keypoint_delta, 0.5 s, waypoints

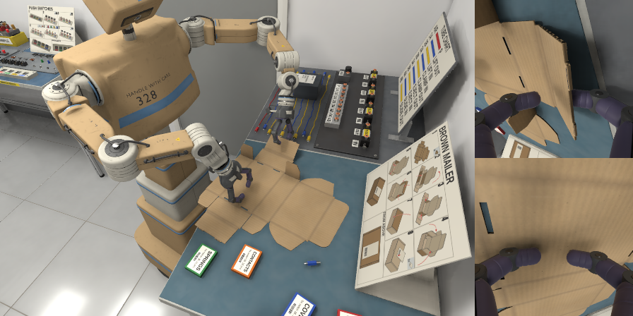R -31 783 657, 39 91 10, 49 -30 82, 25, tips 0 -21 130, 0 21 130. L 111 754 855, -13 83 -55, 61 50 61, 26, tips 0 22 130, 0 -21 130. Base. Camera 1643, -5 69 73, 100 8 0

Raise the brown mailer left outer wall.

R499508498501501501504496508t500497502i500500500 L459449442480485477487482488t500499499i500500500 B500500500
